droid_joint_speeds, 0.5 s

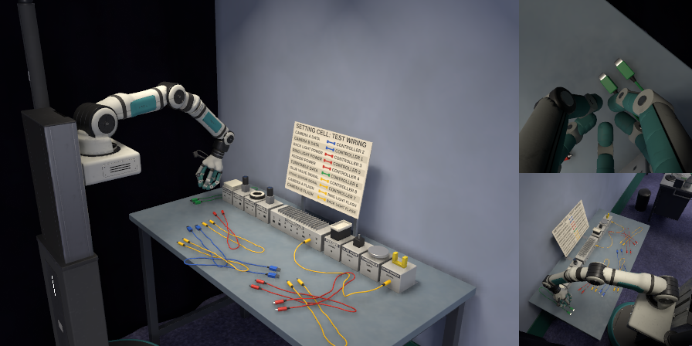R joints -15 78 54 13 71 23, 612 204 909, -43 11 -90, 87 -23 -44, 21, tips 0 -19 147, 17 -6 146, 11 15 147, -11 15 146, -17 -6 146. Torso joints 878. Base. Camera -516 -1625 1748, 59 73 -34, 78 -62 0

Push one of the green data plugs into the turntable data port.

[-0.06, 0.08, -0.10, -0.08, -0.01, -0.13, 0.86, 0.000, 0.000, 0.000, 0.000, 0.000, 0.000, 0.000, 0.000, 0.000, 0.000, 0.000, 0.000, 0.000, 0.000, 0.000, 0.000, 0.000, 0.000, 0.000]
